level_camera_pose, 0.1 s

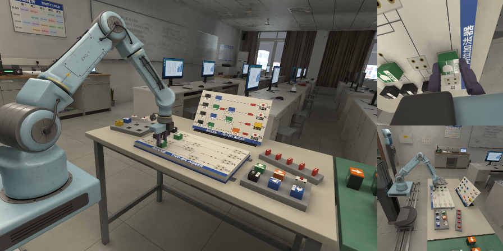R -88 362 867, 1 100 1, -55 1 -83, 33. Base. Camera 415, 2 31 95, 100 -7 0
R478591467501600501445501417033 B500500500

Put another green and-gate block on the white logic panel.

R478590467501600501445501417046
